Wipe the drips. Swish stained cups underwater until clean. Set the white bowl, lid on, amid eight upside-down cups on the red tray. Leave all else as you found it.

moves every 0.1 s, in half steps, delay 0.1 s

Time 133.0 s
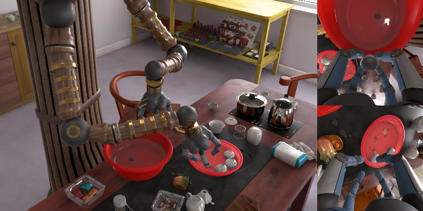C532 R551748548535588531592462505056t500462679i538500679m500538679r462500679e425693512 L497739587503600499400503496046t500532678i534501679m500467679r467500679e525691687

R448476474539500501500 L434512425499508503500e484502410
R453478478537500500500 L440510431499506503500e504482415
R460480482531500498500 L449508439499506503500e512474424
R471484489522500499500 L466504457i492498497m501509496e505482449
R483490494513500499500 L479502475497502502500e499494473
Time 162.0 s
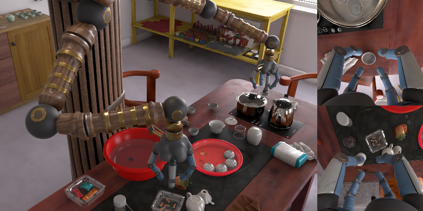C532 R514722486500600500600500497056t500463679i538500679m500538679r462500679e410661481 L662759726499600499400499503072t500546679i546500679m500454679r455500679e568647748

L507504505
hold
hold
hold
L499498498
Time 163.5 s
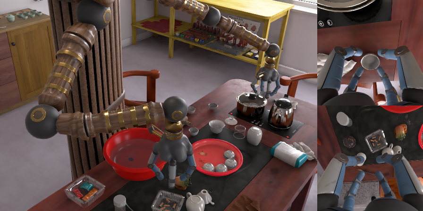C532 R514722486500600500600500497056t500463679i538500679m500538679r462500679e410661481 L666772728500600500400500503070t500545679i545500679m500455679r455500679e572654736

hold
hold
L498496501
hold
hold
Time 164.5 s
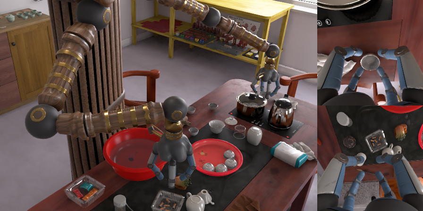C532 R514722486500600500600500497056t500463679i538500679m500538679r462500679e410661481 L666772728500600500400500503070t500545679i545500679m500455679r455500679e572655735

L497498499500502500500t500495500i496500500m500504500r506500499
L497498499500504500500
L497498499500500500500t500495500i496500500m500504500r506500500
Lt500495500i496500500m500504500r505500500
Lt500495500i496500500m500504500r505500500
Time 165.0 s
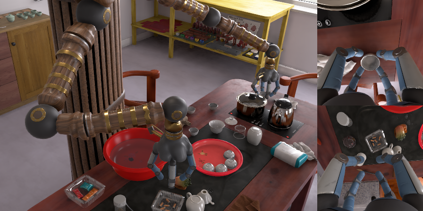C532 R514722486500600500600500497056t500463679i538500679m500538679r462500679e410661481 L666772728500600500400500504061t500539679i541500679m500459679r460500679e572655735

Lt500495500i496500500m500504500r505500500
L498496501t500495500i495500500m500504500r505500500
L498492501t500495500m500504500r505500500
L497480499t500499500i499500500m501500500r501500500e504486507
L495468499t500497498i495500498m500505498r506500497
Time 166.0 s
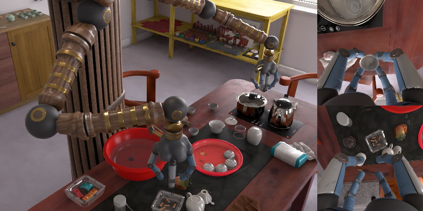C532 R514722486500600500600500497056t500463679i538500679m500538679r462500679e410661481 L660757727501600501400501503049t500533679i536500679m500464679r466500679e567648748

L423430480e452466565
L421430479e451470559
L421432479e454468552
L423432480
L423434480
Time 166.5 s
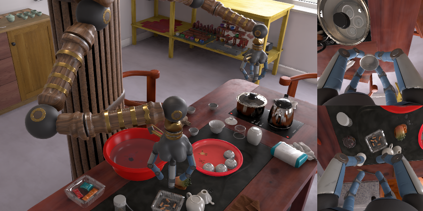C532 R514722486500600500600500497056t500463679i538500679m500538679r462500679e410661481 L640739721501600501400501503049t500533679i536500679m500464679r466500679e552638767

L430438483
L441448486
L459462489
L474476492e493486508
L488488495e501490502
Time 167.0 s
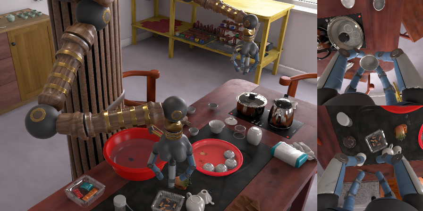C532 R514722486500600500600500497056t500463679i538500679m500538679r462500679e410661480 L625725717501600500400501503049t500533679i536500679m500464679r466500679e542632776

L495496499e503498498
Le505500497
hold
hold
B492498500
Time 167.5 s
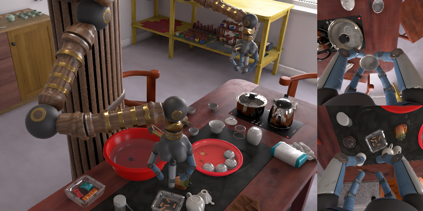C532 R514722486500600500600500497056t500463679i538500679m500538679r462500679e410661481 L624725717500600500400500503049t500533679i536500679m500464679r466500679e541631777

B478494500
B463489500
B453486500
B448485500
B449486501
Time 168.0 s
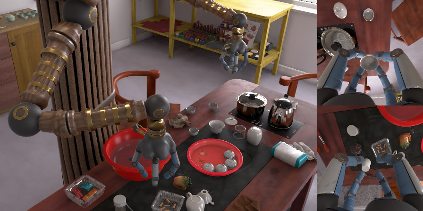C532 R496722489500600500600500497056t500463679i538500679m500538679r462500679e395661483 L606724720500600500400500503049t500533679i536500679m500464679r466500679e526630779

B456488501
B469492500
B485496500
hold
hold
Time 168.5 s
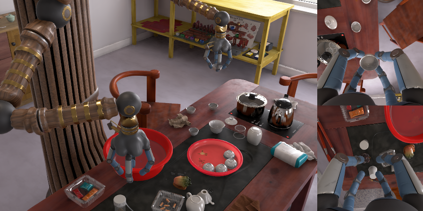C532 R478722492501600500600499498056t500463679i538500679m500538679r462500679e375661486 L587724723500600500400500503049t500533679i536500679m500464679r466500679e506631782

hold
hold
hold
hold
hold
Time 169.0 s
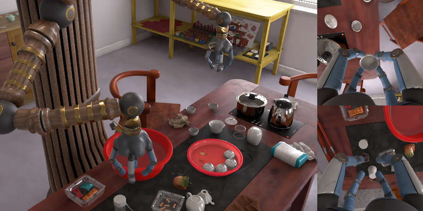C532 R479722492500600500600500497056t500463679i538500679m500538679r462500679e375661486 L589724723500600500400500503049t500533679i536500679m500464679r466500679e506631782

hold
hold
L499498498
R498498504502500499500 L492498491498500501500i492500496m500507497
R500498507505500497500 L485496478494500501500
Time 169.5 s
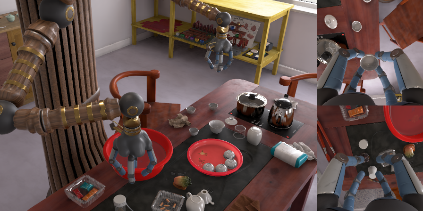C532 R479722492500600500600500498056t500463679i538500679m500538679r462500679e375661486 L589725722500600500400500503049t500533679i536500679m500464679r466500679e506631782

R506500510510500494500 L480496456489500504500
R511500515517500493500 L473498437483500507500
R514500520522500490500 L466500420480500509500e506528487
R516502523525500488500 L463500411478500510500e505532485
R517502525527500487500 L460498406476500511500e504536484
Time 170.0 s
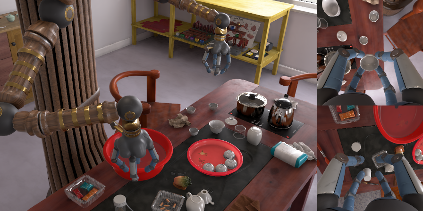C532 R482722497507599514600494497056t500463679i538500679m500538679r462500679e374665488 L582724706494599486400494504049t500533679i536500678m499464678r466500679e506636781

R518500527527500487500 L458498407476500511500e503540482
R519502528527500487500 L459500408475500510500e502542480
R519502528527500487500 L461500407474500511500e501546478
R518502527528500489500 L461500407475500512500e503550473
R518502527528500489500 L461500407476500511500e500550472
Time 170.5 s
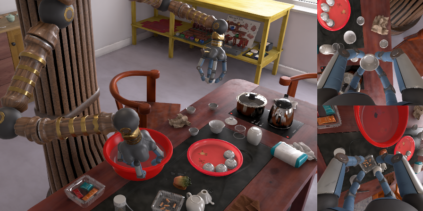C532 R488722505518590539598483494056t500463679i538500679m500538679r462500679e374673495 L571724680484592465401485506049t500533679i536500678m499464678r466500679e506647776

R519502528527500487500 L461500407475500510500e499550470
R519504528527502487500 L459500408475500510500e498552469
R519502528527502487500 L459500408475500510500i493501498r507500498e497552467
R519502528527500487500 L459500408474500511500e497554463
R519504528527500487500 L461500407475500512500
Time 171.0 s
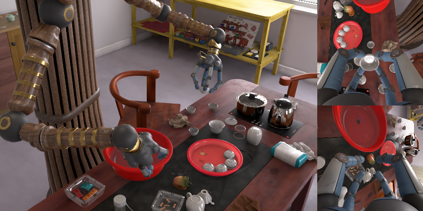C532 R494723513528575561596474488056t500463679i538500679m500538679r462500679e376681502 L560724653475580446403477510049t500533679i536500678m499464678r466500679e506660768

R519504528528500489500 L461500407476500511500
R519504528528500489500 L461500407475500510500
R520504530527500487500 L461500407475500510500e490554455
R520502530527500487500 L459500408475500510500e491552452
R520502530527500487500 L459500408475500510500e486554448
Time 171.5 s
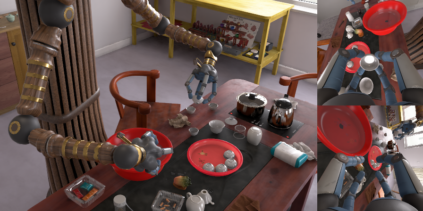C532 R501723522535553578592467480056t500463679i538500679m500538679r462500679e381690510 L549724627468563430406470517049t500533679i536501678m499464678r466500679e504675757

R520504530527500487500 L459502408476498511500e483556443
R520504530528500489500 L461502407476498511500e482554441
R520504530528500489500 L461502407475500510500e482552437
R520504530527502487500 L461502407475500510500e478552434
R518504531527502487500 L459500408475498510500e476550431
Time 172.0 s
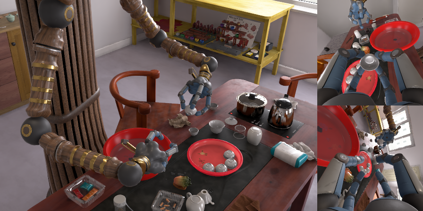C532 R507724530540526588588463471056t500463679i538500679m500538679r462500679e387697518 L538724600462542418409465524049t500533679i536501678m499464678r466500679e500689741

R517504529525500488500 L460500410475498510500
R515502526522500490500 L460500410475498510500
R513502523518500492500 L461502407476500511500
R510502517513500495500 L461502407476500511500
R507500512510500497500 L460502410477498509500
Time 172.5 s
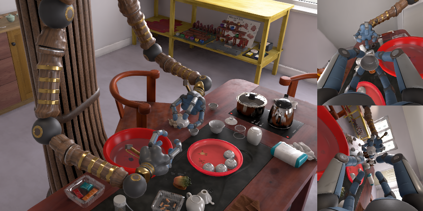C532 R511724537541503591585462463056t500463679i538500679m500538679r462500679e394702526 L528724574459519411413462532049t500533679i536501678m499464678r466500679e492702721

L463500420479498508500e473526425
L467500431482498508500e481518435
L478500453487498505500e486512452
L487500473492498502500e491508468
R500498504 L496498489e497504483
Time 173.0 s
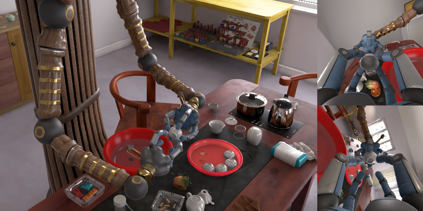C532 R512724537541500591584462462056t500463679i538500679m500538679r462500679e396703528 L520724555459501409416462538049t500533679i536501678m499464678r466500679e486709702

hold
hold
hold
hold
hold
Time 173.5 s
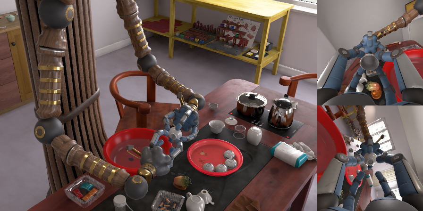C532 R512724538541500591584462462056t500463679i538500679m500538679r462500679e396703528 L520724554459500409416462538049t500533679i536501678m499464678r466500679e485710700

R498498504 L499498505
R499498505 L498500508i493500498m500506498r508500497
hold
L498498504
hold
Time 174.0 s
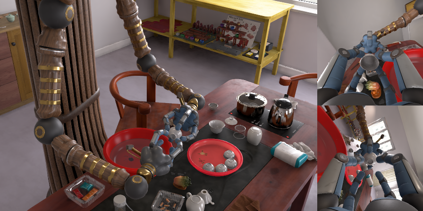C532 R512724538541500591584462462056t500463679i538500679m500538679r462500679e396703528 L519724555459500409415462538049t500533679i536500679m499464678r466500679e484710701

R499498503
R502498508t500494500i506500500m500506500r495500500
R506498518t500493500r494500500
R512498530e505504504
R518496540e508506509
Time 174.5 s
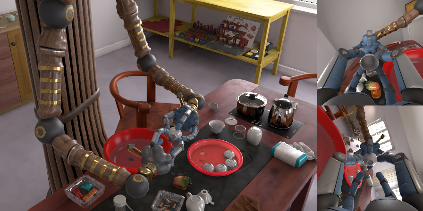C532 R513724540541500591584462462066t500457679i543500679m500543679r457500679e396704529 L519724555459500409416462538049t500533679i536500679m499464678r466500679e484710701

R519498545i501500500e509508516
R518498543e510508517
R513498534e507506512
R508498526
R504498514
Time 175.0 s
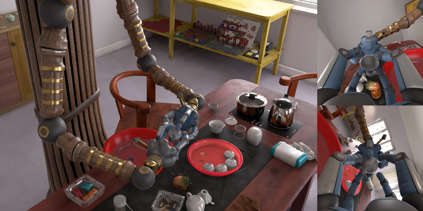C532 R518724550541500591584462462069t500456679i544500679m500544679r456500679e397706533 L520724555459500409416462538049t500533679i536500679m499464678r466500679e484710701

hold
hold
hold
Rt500505500i495500500m500495500r505500500
R499498503501500502500
